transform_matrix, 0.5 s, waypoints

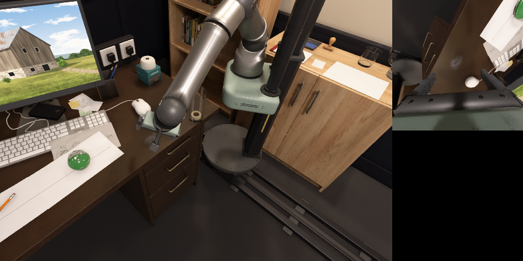R 358 498 835, 37 -36 -85, 93 12 35, 110. Base. Camera 165 989 1418, 7 -67 -74, -98 -17 6
matrix: 0.030 0.928 0.370 0.358 0.924 0.116 -0.364 0.498 -0.381 0.353 -0.855 0.835; gripper: 0.110
base: 0.000 0.000 0.000

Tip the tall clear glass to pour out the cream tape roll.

matrix: -0.131 0.873 0.471 0.277 0.743 0.401 -0.537 0.458 -0.657 0.279 -0.700 0.839
